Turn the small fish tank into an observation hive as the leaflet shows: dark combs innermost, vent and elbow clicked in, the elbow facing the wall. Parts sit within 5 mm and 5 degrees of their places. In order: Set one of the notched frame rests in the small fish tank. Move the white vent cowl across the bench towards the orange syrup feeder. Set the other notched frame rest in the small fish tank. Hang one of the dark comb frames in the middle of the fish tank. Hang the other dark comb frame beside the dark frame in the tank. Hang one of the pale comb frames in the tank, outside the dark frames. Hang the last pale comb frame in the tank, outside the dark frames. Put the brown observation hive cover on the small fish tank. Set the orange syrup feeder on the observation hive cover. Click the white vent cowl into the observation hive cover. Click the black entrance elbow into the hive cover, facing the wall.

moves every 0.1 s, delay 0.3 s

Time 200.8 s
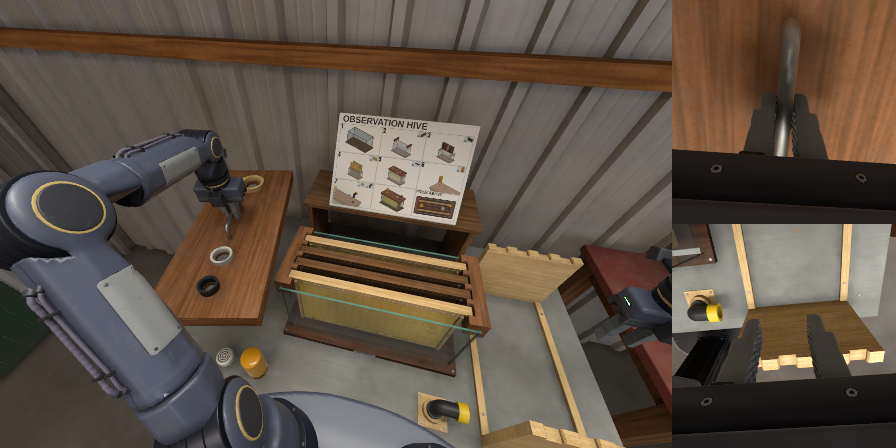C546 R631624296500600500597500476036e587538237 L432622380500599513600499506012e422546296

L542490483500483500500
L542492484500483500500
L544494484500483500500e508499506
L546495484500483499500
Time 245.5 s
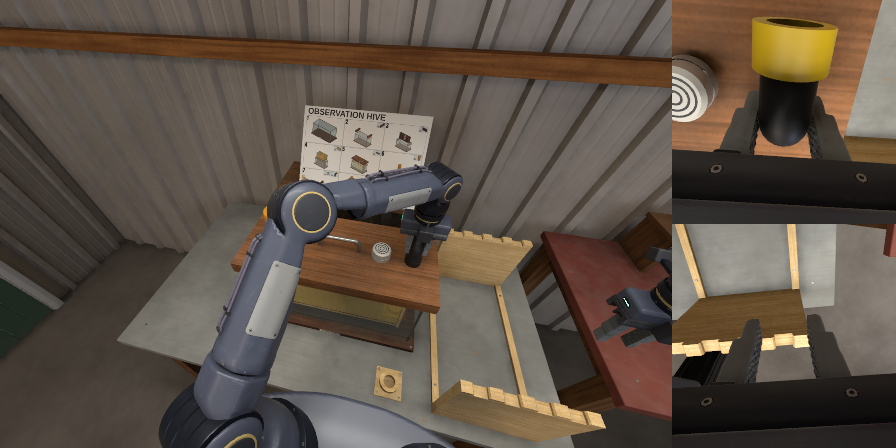C545 R631624297500600500597500476036e587538238 L554637361500600500597500476034e486567324

L498507498
L498502498
L499499498
L499497498e499502502
L499496498
hold
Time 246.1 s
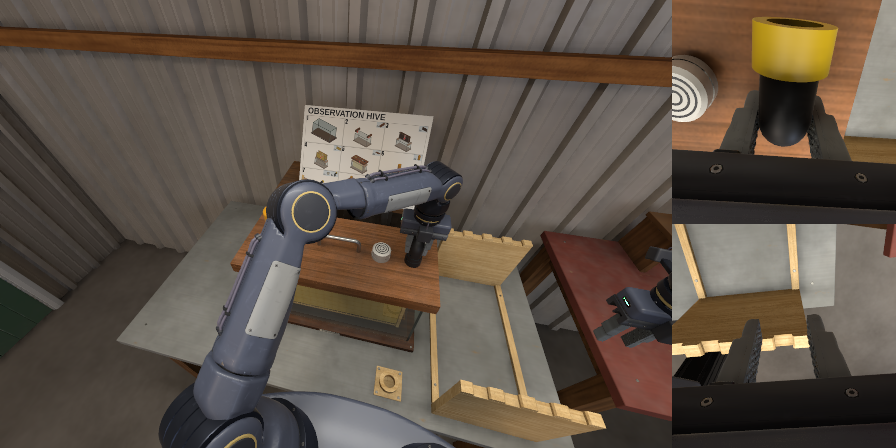C546 R631624296500600500597500476036e587538237 L554637360500600500597500476034e485566323

hold
L499497499499500500530
hold
hold
L499497499500500500500
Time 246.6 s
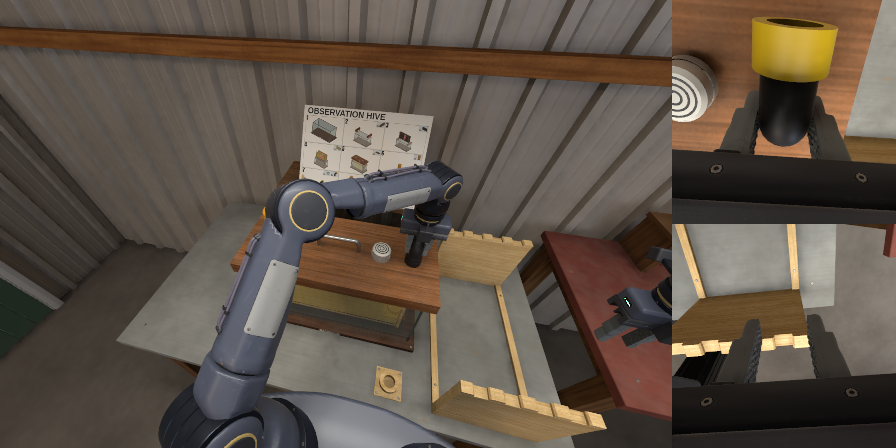C546 R631624296500600500597500476036e587538237 L554637360500600500597500475034e484567324

hold
hold
L498500499
hold
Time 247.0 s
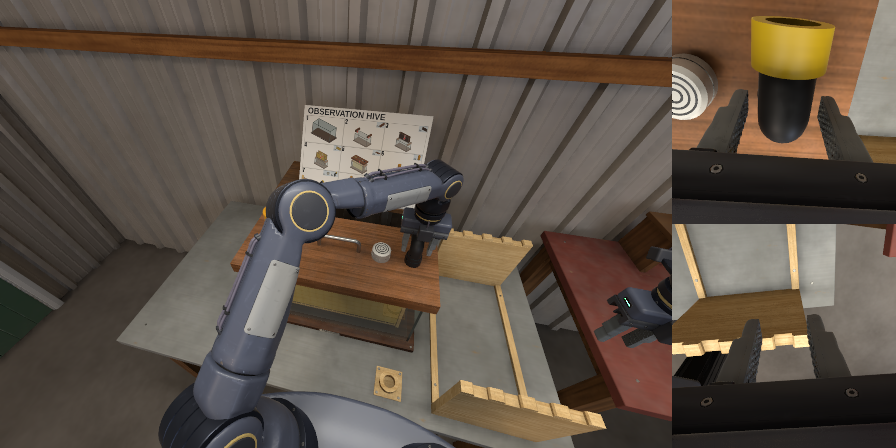C546 R631624296500600500597500476036e587538237 L554636360500600500597500475064e485567324

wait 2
L498486499
L498473499
L499464499
L498462499
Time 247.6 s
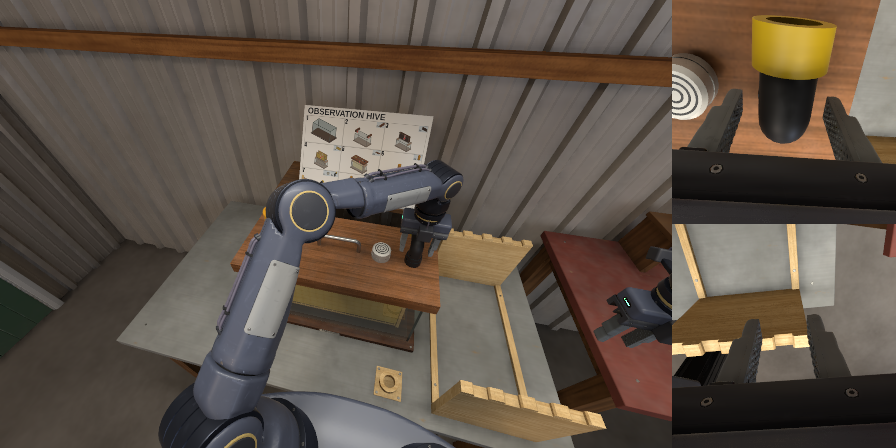C546 R631624296500600500597500476036e587538237 L554636360500600500597500475064e484566323

L491462499
L481464498
L467469497
L455476497
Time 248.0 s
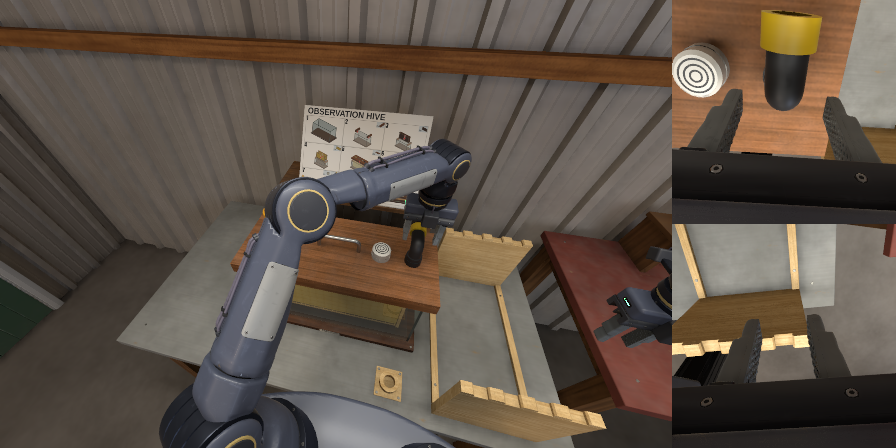C546 R631624296500600500597500476036e587538237 L553621360500600500597500475064e484562320

L448484497e455481494
L446490496
L445494496
L446497495
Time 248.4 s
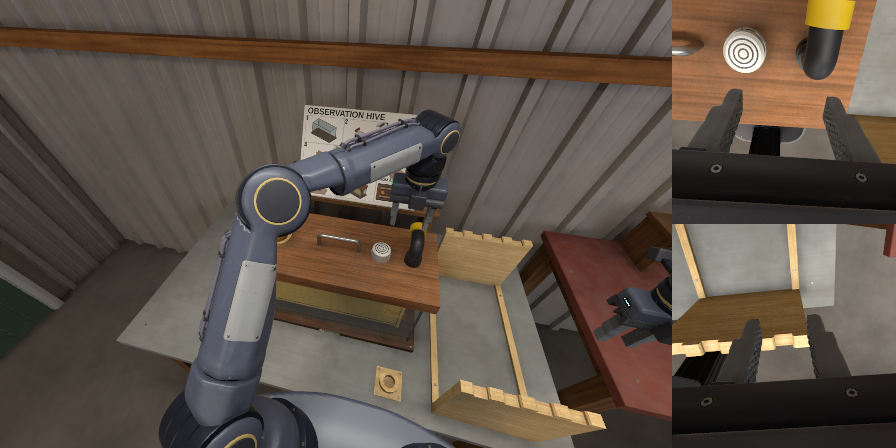C546 R631624296500600500597500476036e587538237 L538609359500600500597500475064e469553317

L445499496
L444501496
L445501496
L446501496
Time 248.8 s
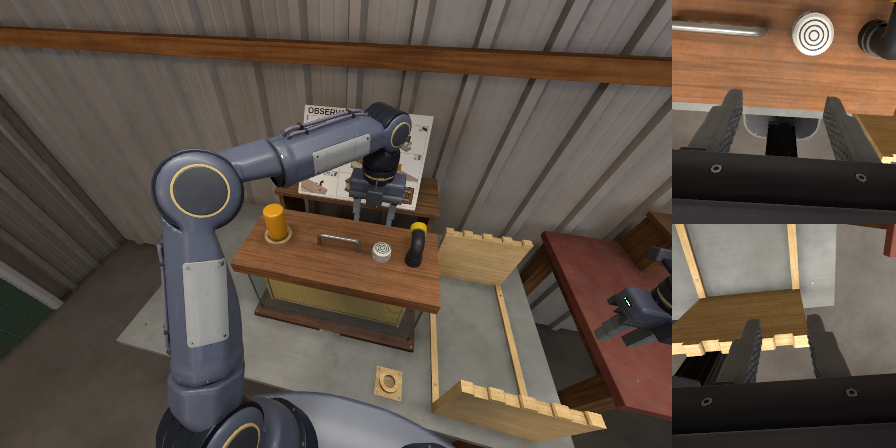C546 R631624296500600500597500476036e587538237 L515607358501600500597500475064e449546309

L444502496
L445502496
L446501496
L445501496
